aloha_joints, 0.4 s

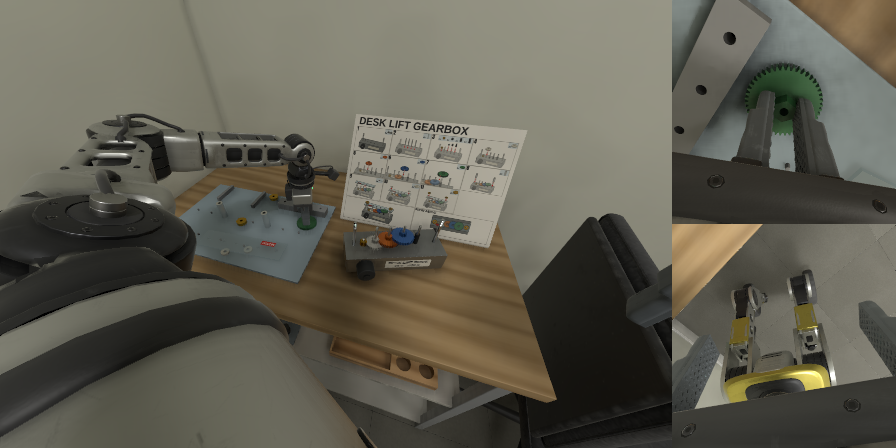R joints 110 34 -71 118 -60 107 -89, 300 -100 324, 0 0 -100, 0 -100 0, 110. L joints 59 81 -73 94 -96 76 -27, 385 470 30, 0 0 -100, -64 -77 0, 16. Torso joints 438. Base. Head 45 43. Camera 99 59 466, 52 52 -68, 71 -71 0
[1.021, 1.410, -1.282, 1.637, -1.674, 1.325, -0.470, 0.15, 1.927, 0.591, -1.241, 2.054, -1.041, 1.871, -1.545, 1.00, 0.438, 0.000, 0.000, 0.000, 0.786, 0.749]

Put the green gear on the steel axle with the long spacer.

[1.057, 1.425, -1.250, 1.666, -1.661, 1.393, -0.459, 0.00, 1.927, 0.591, -1.241, 2.054, -1.041, 1.871, -1.545, 1.00, 0.438, 0.000, 0.000, 0.000, 0.784, 0.749]
